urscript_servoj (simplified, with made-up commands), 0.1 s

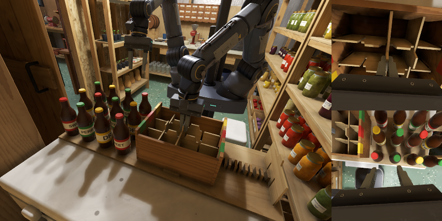R joints 15 -7 10 115 -17 54 -10, 382 -290 289, 29 5 -95, 17 -98 0, 49. L joints -33 54 -9 77 -13 59 34, 513 -22 137, 0 1 -100, -1 -100 -1, 4. Torso joints 582. Base. Camera 979 63 500, -80 -28 -53, -36 93 5
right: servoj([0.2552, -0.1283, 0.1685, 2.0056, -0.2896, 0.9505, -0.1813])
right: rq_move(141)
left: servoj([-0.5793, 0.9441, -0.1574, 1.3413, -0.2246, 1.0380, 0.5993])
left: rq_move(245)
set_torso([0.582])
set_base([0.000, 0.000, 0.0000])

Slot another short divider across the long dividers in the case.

left: servoj([-0.5714, 0.9680, -0.1595, 1.3556, -0.2270, 0.9983, 0.6012])
left: rq_move(254)
